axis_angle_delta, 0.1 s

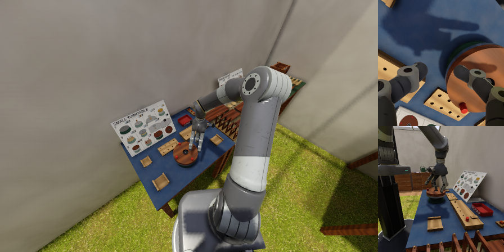R 557 34 955, -7 2 -100, -93 35 7, 38, tips 0 -32 176, 30 124 158, 0 29 178, -30 124 158. Base. Camera 17 150 1703, 66 -6 -75, -9 -100 0

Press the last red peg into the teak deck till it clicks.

position: 4.9 -2.2 -0.6; rotation: -0.01 -0.14 -0.99 3.5; thumb: 0.0 0.0 0.0; index: 0.0 0.1 -0.1; middle: 0.0 0.0 0.0; ring: 0.0 0.1 -0.1
